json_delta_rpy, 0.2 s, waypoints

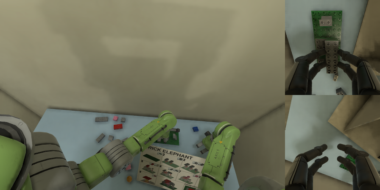R 357 -314 129, 0 0 -100, -56 83 0, 24, tips 18 -20 146, 18 20 146, -18 20 146, -18 -19 146. L 400 -66 74, 0 -1 -100, -100 -4 0, 25, tips 18 18 146, 18 -23 146, -18 -21 146, -18 20 146. Base. Camera 104 11 932, 57 10 -81, 17 -99 0

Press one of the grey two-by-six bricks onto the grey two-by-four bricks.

{"right": {"position": {"x": -0.3, "y": 0.1, "z": 0.1}, "rotation": {"roll": -0.1, "pitch": -0.2, "yaw": -0.2}, "thumb": {"thumb_x": 0.0, "thumb_y": -0.4, "thumb_z": 0.0}, "index": {"index_x": 0.0, "index_y": 0.1, "index_z": -0.2}, "middle": {"middle_x": 0.0, "middle_y": -0.5, "middle_z": -0.1}, "ring": {"ring_x": 0.0, "ring_y": 0.5, "ring_z": 0.0}}, "left": {"position": {"x": -0.1, "y": -0.3, "z": -3.8}, "rotation": {"roll": -0.1, "pitch": -0.1, "yaw": 0.0}, "grip": 0.09, "thumb": {"thumb_x": 0.0, "thumb_y": -27.1, "thumb_z": -12.8}, "index": {"index_x": 0.0, "index_y": 37.3, "index_z": -18.8}, "middle": {"middle_x": 0.0, "middle_y": 38.3, "middle_z": -19.6}, "ring": {"ring_x": 0.0, "ring_y": -36.1, "ring_z": -19.4}}, "base": {"forward": 0.1, "left": 0.1, "turn_left": 0.0}}
